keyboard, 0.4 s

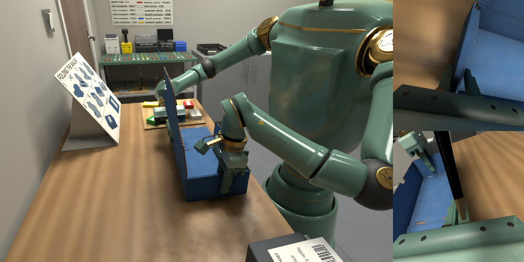R -74 398 708, 20 48 -85, -98 2 -21, 3. L 73 422 500, -11 99 1, -24 -4 97, 26. Base. Camera 1258, 0 47 88, 100 -1 0

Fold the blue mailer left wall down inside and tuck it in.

R> x3 L> d1 r2 s4 k5 j16 x12
